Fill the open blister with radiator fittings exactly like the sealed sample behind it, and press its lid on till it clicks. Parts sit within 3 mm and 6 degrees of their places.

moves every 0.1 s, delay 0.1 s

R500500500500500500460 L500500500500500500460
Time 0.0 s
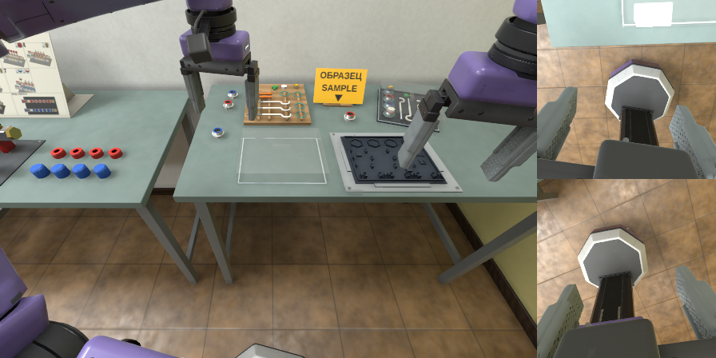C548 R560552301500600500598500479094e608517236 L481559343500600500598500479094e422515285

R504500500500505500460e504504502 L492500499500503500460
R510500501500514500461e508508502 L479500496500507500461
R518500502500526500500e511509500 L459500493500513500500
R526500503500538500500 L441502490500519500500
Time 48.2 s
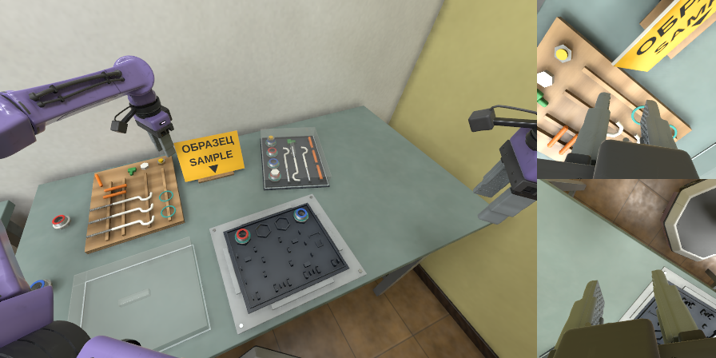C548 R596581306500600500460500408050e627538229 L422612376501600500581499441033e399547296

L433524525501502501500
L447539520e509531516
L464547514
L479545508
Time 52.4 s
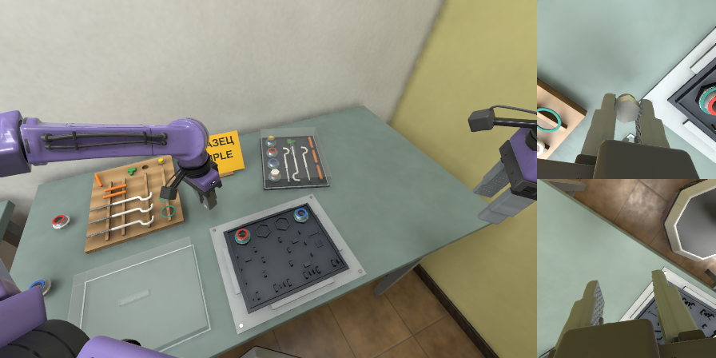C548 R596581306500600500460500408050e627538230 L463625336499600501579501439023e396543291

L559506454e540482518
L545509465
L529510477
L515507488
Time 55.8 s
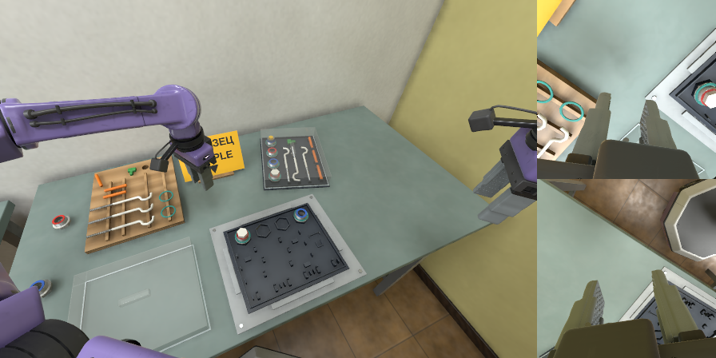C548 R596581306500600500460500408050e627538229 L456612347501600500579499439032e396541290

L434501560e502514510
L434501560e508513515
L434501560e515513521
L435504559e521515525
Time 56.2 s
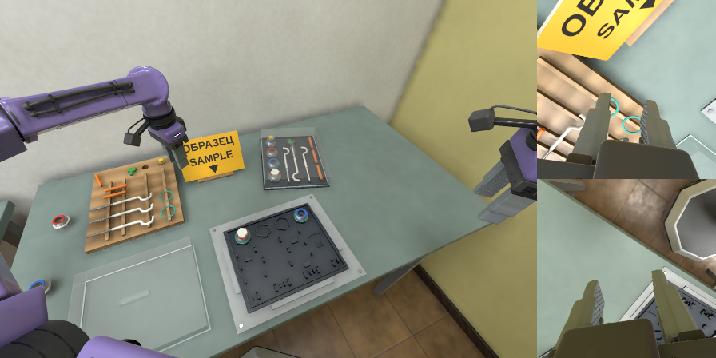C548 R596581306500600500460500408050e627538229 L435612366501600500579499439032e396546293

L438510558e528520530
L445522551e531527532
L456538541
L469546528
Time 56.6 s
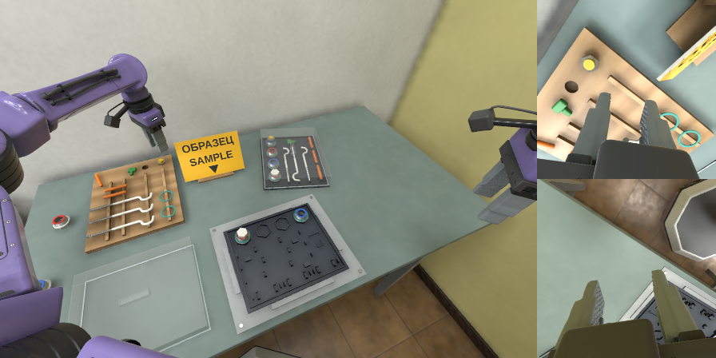C548 R596581306500600500460500408050e627538230 L415614384501600499579499439032e403552302

L482545516
L491533508
L496520503
hold
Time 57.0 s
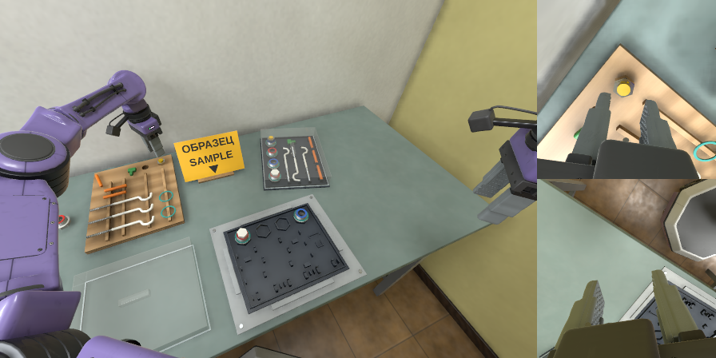C548 R596581306500600500460500408050e627538229 L408628391501600499579499439032e410561308

hold
hold
hold
L500509501500499500500
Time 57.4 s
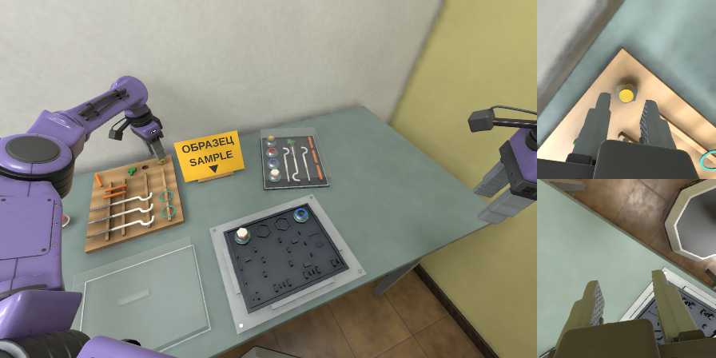C548 R596581306500600500460500408050e627538230 L407630391500600500579500439032e410562308

L500519501
L500525501
L500525500
L500518500
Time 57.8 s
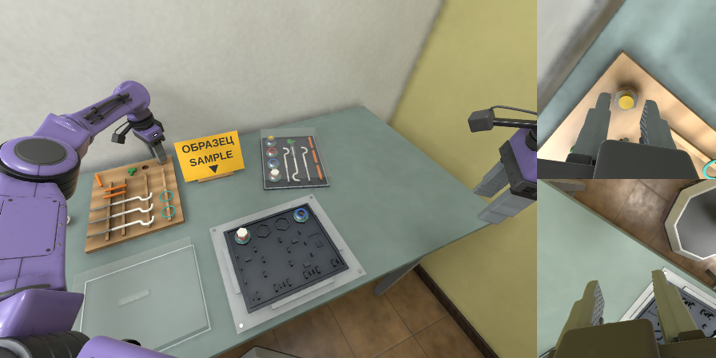C548 R596581306500600500460500408050e627538230 L407634391500600500580500440032e411564309

hold
hold
hold
hold
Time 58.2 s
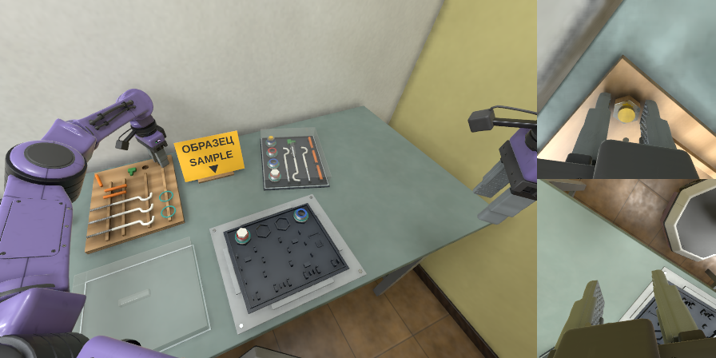C548 R596581306500600500460500408050e627538230 L407639391500600500580500440032e412566309

L500500500500500500484
hold
hold
hold
L500493500500500500492
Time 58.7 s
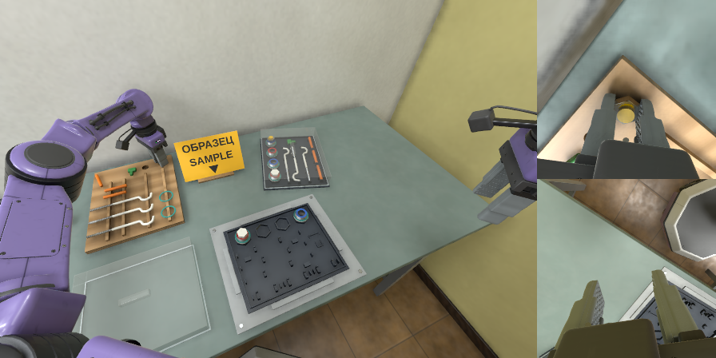C548 R596581306500600500460500408050e627538229 L407639391500600500580500440023e412566309

L500480500
L501463500
L502448499
L505438497e495474492
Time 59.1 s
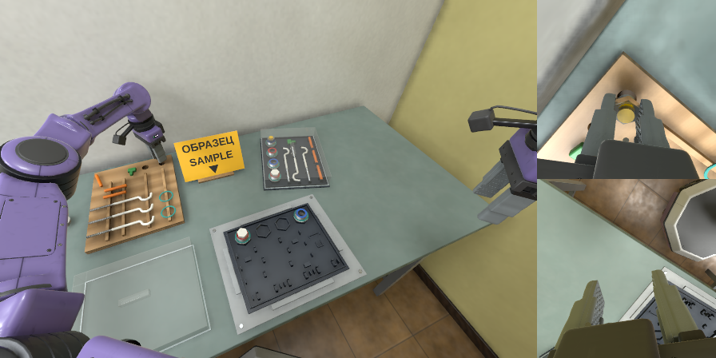C548 R596581306500600500460500408050e627538229 L408632391500600500580500440023e411564309

L509433494e494473491
L519434490e494470489
L531438484
L546451477
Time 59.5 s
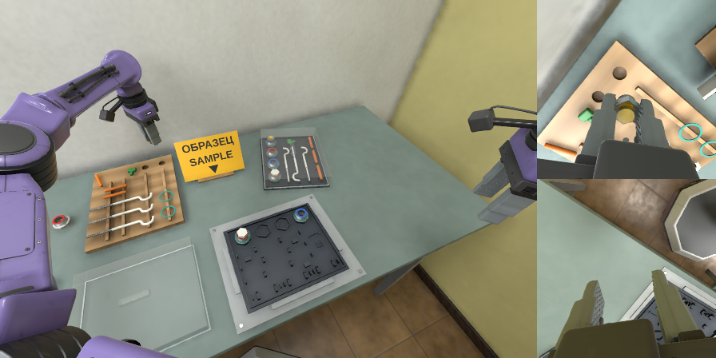C548 R596581306500600500460500408050e627538229 L411612390500600501580500440023e409555306

L560468471
L570484466e493477485
L576494463e497481489
L578498462e503483493
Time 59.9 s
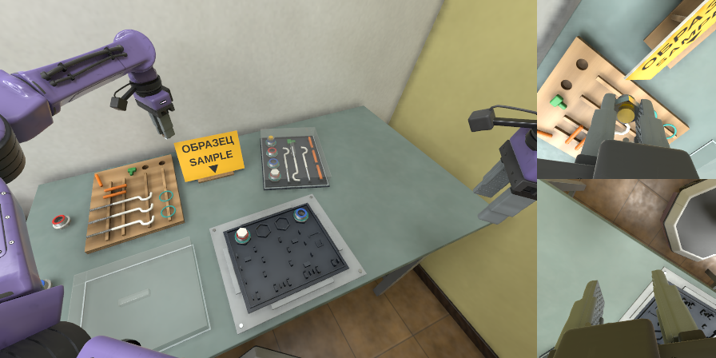C548 R596581306500600500460500408050e627538230 L429601381500600501580501440023e406545301

L578499462e509483497
L578500462e516483500
L579501462e521483502
L579501462e526483504
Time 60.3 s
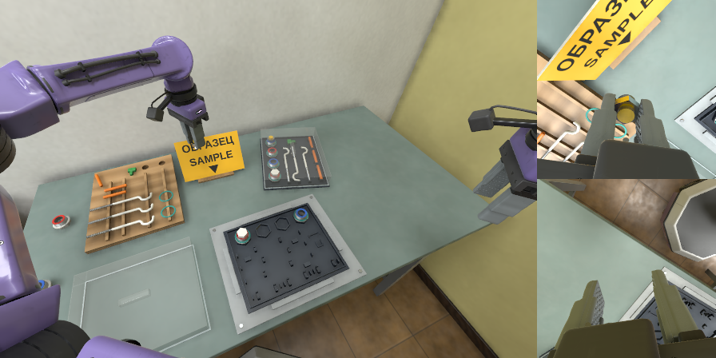C548 R596581306500600500460500408050e627538230 L454601370500600501580501440023e408539299

L579501462e531484505
L578500462e535484506
L578500462e540485506
L578500462e544486506
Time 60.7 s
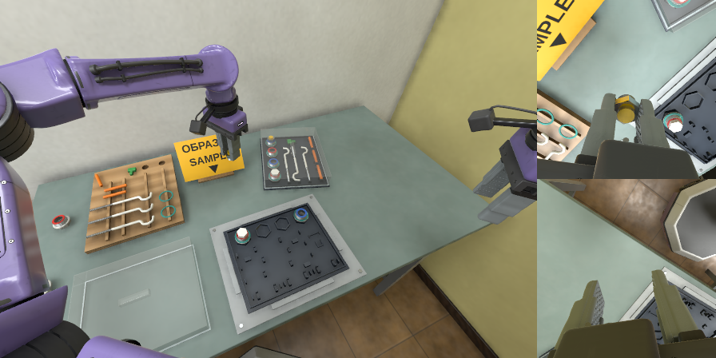C548 R596581306500600500460500408050e627538229 L479601358500600500580501440023e418534301

L578501462e548488505
L577504463e551491504
L576508464500501499500e553496503
L568520467e550502504
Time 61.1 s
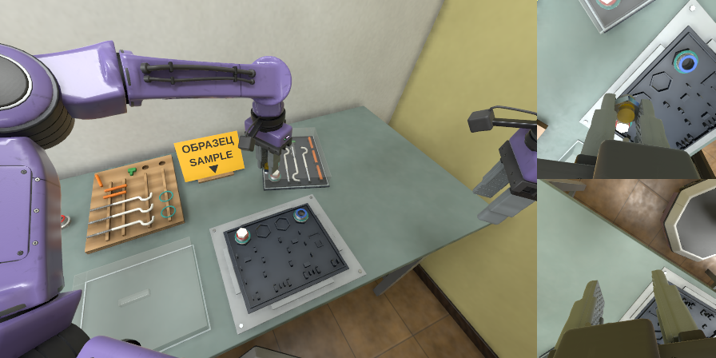C548 R596581306500600500460500408050e627538230 L503601347499600500580501440023e432530302

L557535473e545510507
L542550480e536517510
L528559487e527523512
L516557492e519524512
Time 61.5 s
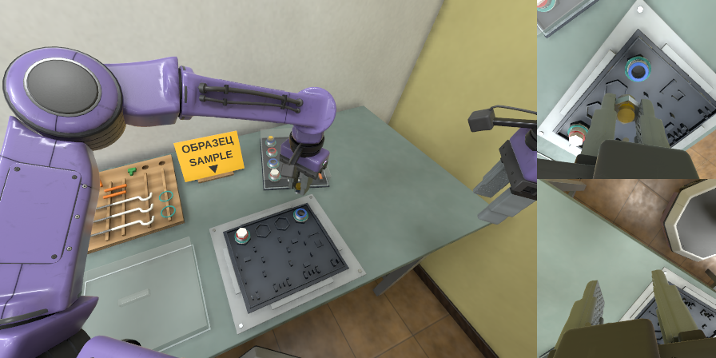C548 R595581306500600500460500408050e627538230 L521612339499600500580501439023e447532305

L507549496
L503534498
L501519499
hold
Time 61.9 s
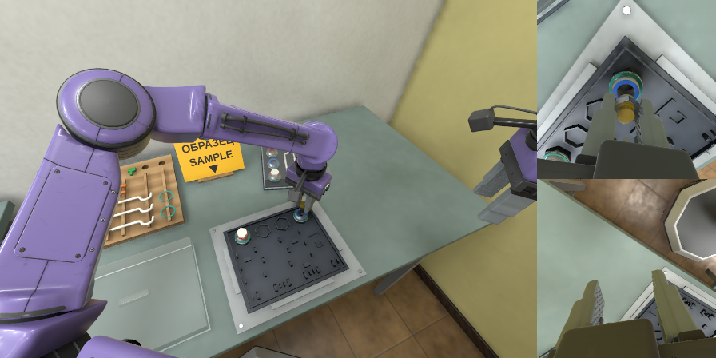C548 R596581306500600500460500408050e627538229 L524627337500600500580500439023e453538308

hold
hold
hold
L499506501
L498513501
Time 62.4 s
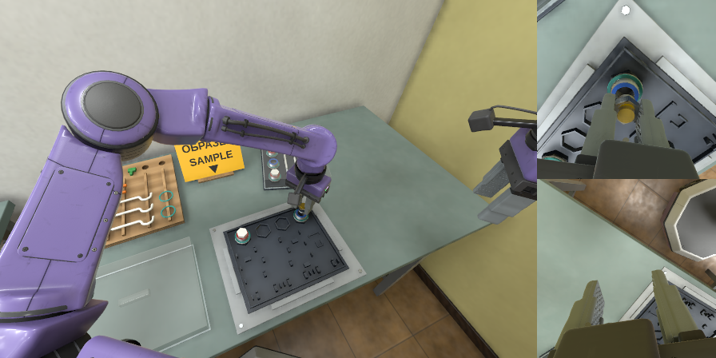C548 R596581306500600500460500408050e627538229 L524628337500600500579500439023e453539308

L498517501
L499517501
L500512500
hold
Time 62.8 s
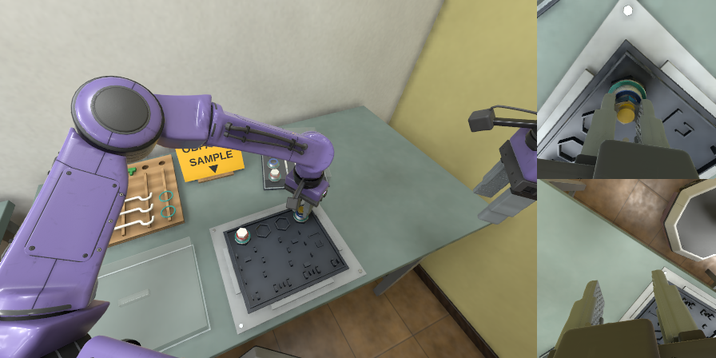C548 R596581306500600500460500408050e627538229 L524633338500600500579500439023e454541309

hold
hold
L499501500500499500510
L499501500500499500509
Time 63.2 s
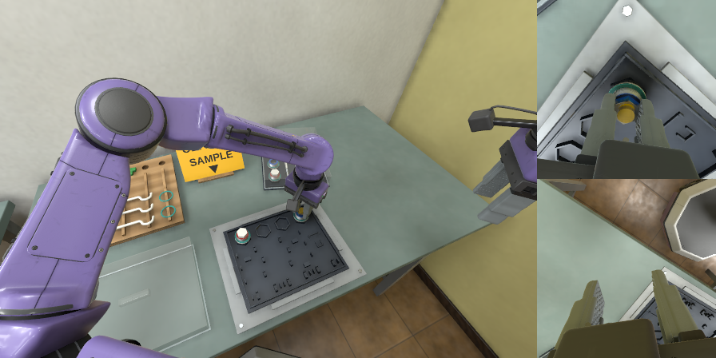C548 R596581306500600500460500408050e627538230 L524634338500600500579500439028e454542309

L500498500
L500489500
L498479500
L486473501500502500500e481487496
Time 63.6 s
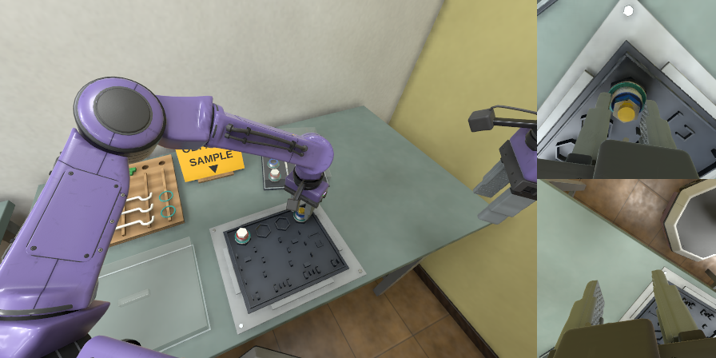C548 R596581306500600500460500408050e627538229 L524633338500600500580500440032e454541309

L470474502500504500500e467486497
L449480505500506500500e450488497
L433488506500508500487e439491495
L422495507500509500500e431495491
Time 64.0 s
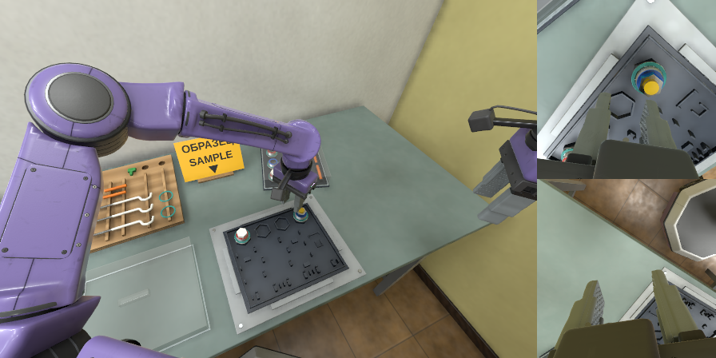C548 R596581306500600500460500408050e627538230 L514625339500600501577500437032e445537308

L418498507500510501500e428500487
L416500507499510501500e428505483
L416500507499510501500e429510479
L415501507499510501500e430514474
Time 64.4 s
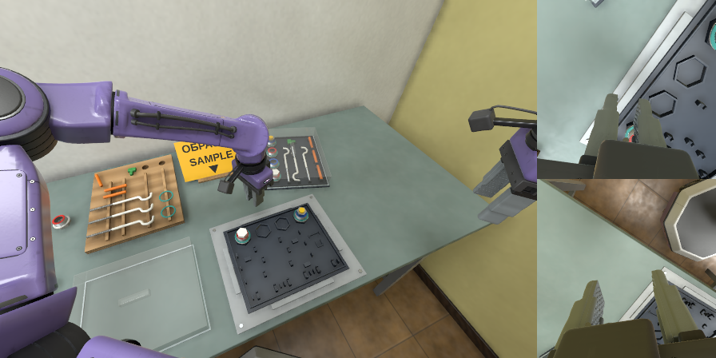C548 R596581306500600500460500408050e627538229 L488624341501600501570500429019e423536304

L415501507500510501500e433518470
L415501506500510501500e437523467
L415501507500510501500e441527464
L415501507499510501500e446531462
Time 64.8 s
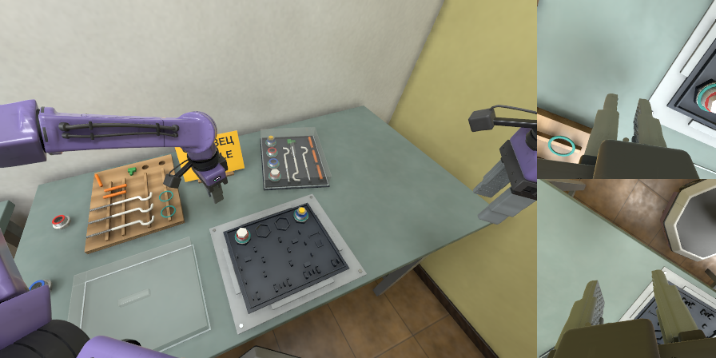C548 R596581306500600500460500408050e627538229 L462624343501600501562500421019e401541295

L415501507499510501500e451534460
L415501507499510501500e457538460
L415501506500510501500
L414502507500510502500
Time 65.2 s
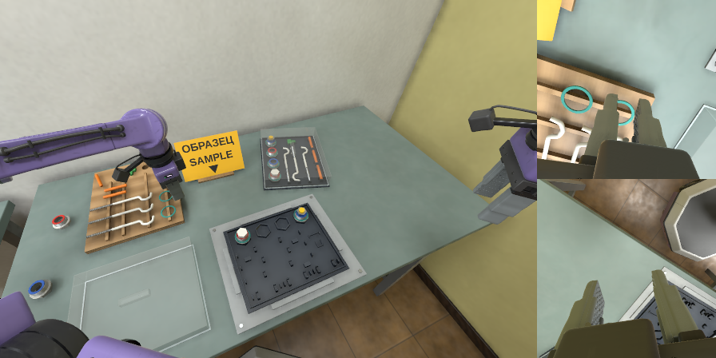C548 R596581306500600500460500408050e627538229 L435624345501600501553500415019e384552282

L415502506500510502500
L417504507499509502500
L423507506499509501500
L439511505499507501500
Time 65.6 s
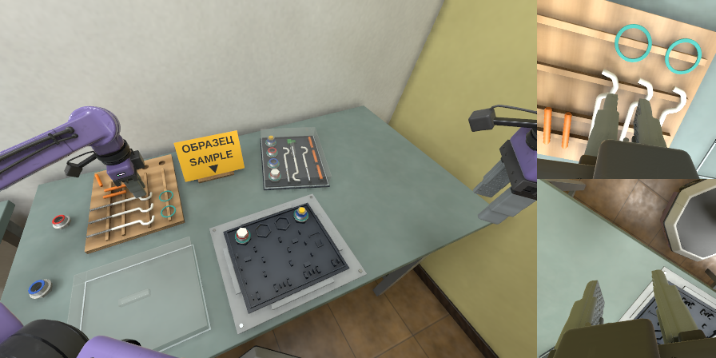C548 R596581306500600500460500408050e627538230 L406624347501600501542500409019e375567269

L457513503
L475510501
L488506501500501501500
hold
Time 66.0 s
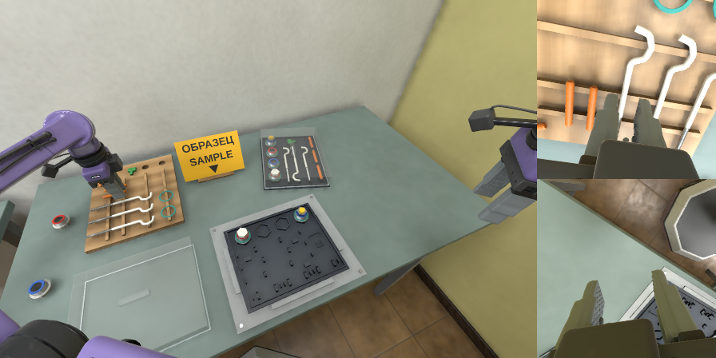C548 R596580306500600500460500408050e627538229 L395628348501600500539500408019e374571267

hold
hold
hold
L500509499
L500519499
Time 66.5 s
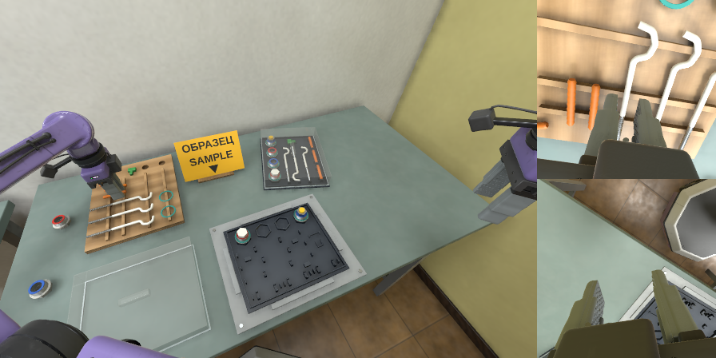C548 R596581306500600500460500408050e627538229 L394628348500600500538500408019e374571267

L500525499
L499525500
L499517500
hold
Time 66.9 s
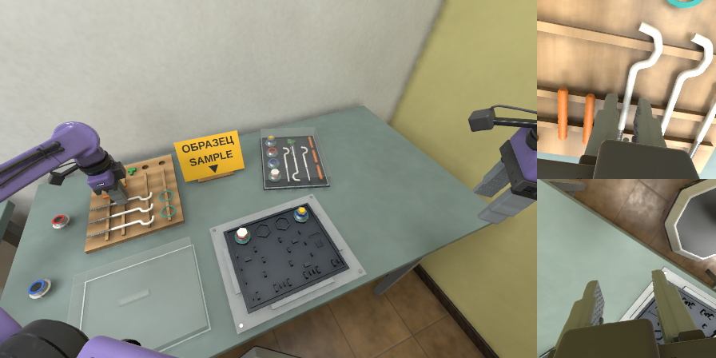C548 R596581306500600500460500408050e627538229 L394635348500600500538500408019e374571267

L500503500
hold
hold
hold
L500500500500500501481
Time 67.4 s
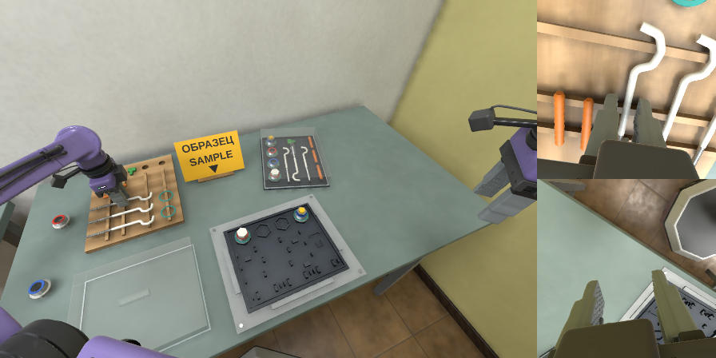C548 R596581306500600500460500408050e627538230 L394637348500600500538500408019e374571267

hold
hold
L500500500500500500500
L501493500
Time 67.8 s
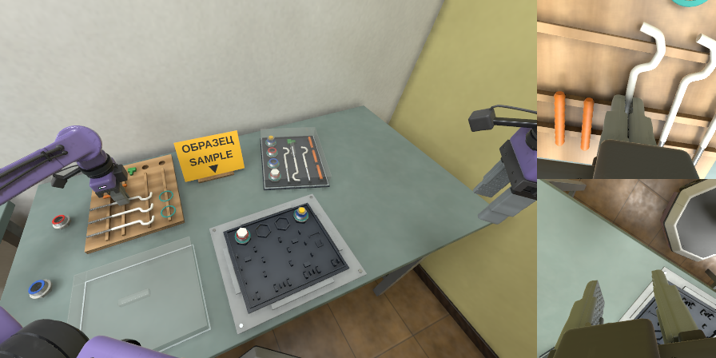C548 R596581306500600500460500408050e627538230 L394637348500600500538500408005e374571267

L501481500
L508469498500506500500
L520463494500516500500
L535467490500528500500
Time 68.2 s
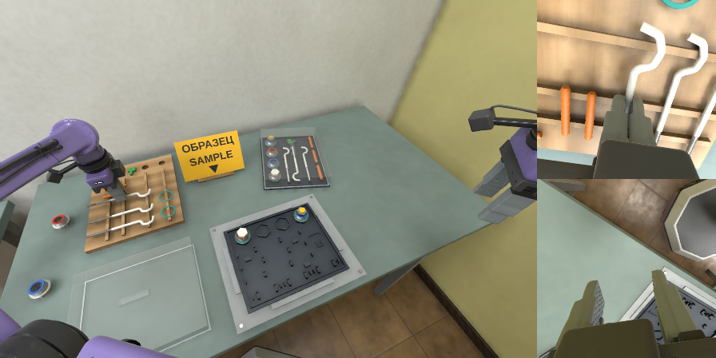C548 R596581306500600500460500408050e627538229 L395631348500600500536500407005e374571266

L547477487500538500500
L555487485499544500500
L559494484499547500500
L561498483500548500500
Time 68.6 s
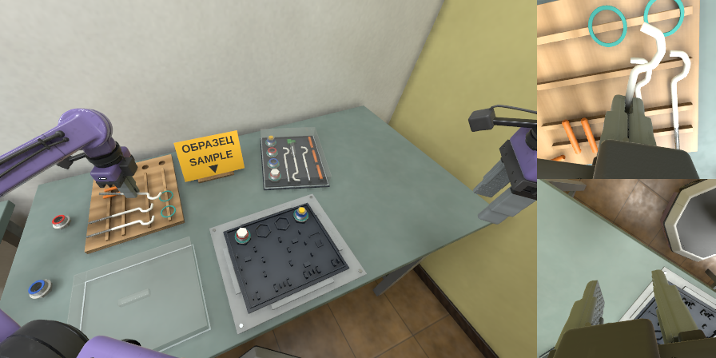C548 R596581306500600500460500408050e627538230 L410624344499600500496500400005e374569267

L561500482500549500500
L562500482500549499500
L562500482499549499500
L562501483499549499500e518475526
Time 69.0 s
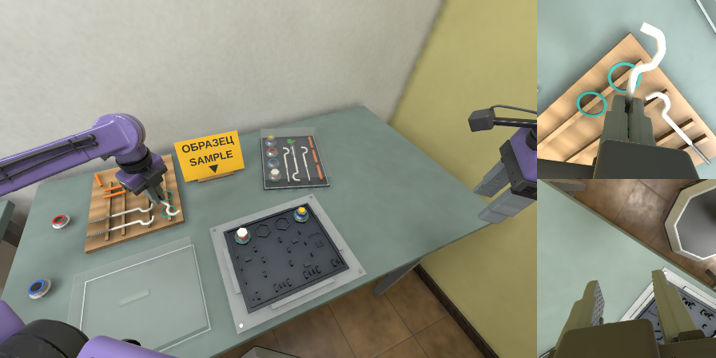C548 R596581306500600500460500408050e627538230 L429623339499600501446500416005e377562272

L562500483500549499500
L562501483500550499500
L562500482500550499500
L561500481500550499500
